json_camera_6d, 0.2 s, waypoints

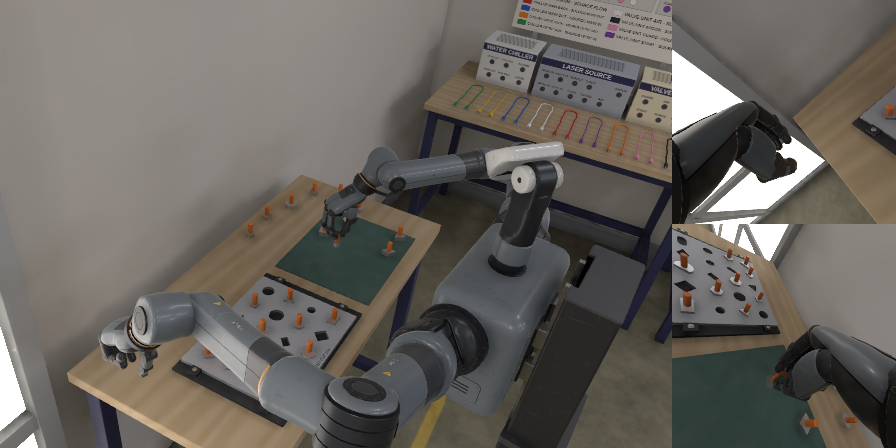R 6 22 1580, -10 80 59, -96 8 -27, 4, tips 17 36 123, 24 56 125, 6 56 125, -13 41 58. L -357 248 1068, -11 81 58, 82 40 -41, 23, tips 17 -27 124, 25 -66 125, 6 -66 124, -13 -40 66. Base. Camera 1043, 10 -81 -58
{"right": {"position": [0.006, 0.022, 1.580], "rotation": [0.260, 0.593, -0.762, -0.961, 0.081, -0.265], "gripper": 0.004, "thumb": [0.017, 0.036, 0.123], "index": [0.024, 0.056, 0.125], "middle": [0.006, 0.056, 0.125], "ring": [-0.013, 0.041, 0.058]}, "left": {"position": [-0.357, 0.248, 1.068], "rotation": [0.559, -0.430, 0.708, 0.822, 0.397, -0.408], "gripper": 0.023, "thumb": [0.017, -0.027, 0.124], "index": [0.025, -0.066, 0.125], "middle": [0.006, -0.066, 0.124], "ring": [-0.013, -0.040, 0.066]}, "base": [0.000, 0.000, 0.000]}

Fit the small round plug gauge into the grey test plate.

{"right": {"position": [-0.009, 0.053, 1.535], "rotation": [0.384, 0.573, -0.724, -0.918, 0.154, -0.365], "gripper": 0.000, "thumb": [0.017, 0.043, 0.121], "index": [0.024, 0.052, 0.123], "middle": [0.006, 0.051, 0.123], "ring": [-0.013, 0.042, 0.057]}, "left": {"position": [-0.357, 0.248, 1.068], "rotation": [0.559, -0.431, 0.708, 0.822, 0.397, -0.408], "gripper": 0.023, "thumb": [0.017, -0.027, 0.124], "index": [0.025, -0.066, 0.125], "middle": [0.006, -0.066, 0.124], "ring": [-0.013, -0.041, 0.066]}, "base": [0.000, 0.000, 0.000]}
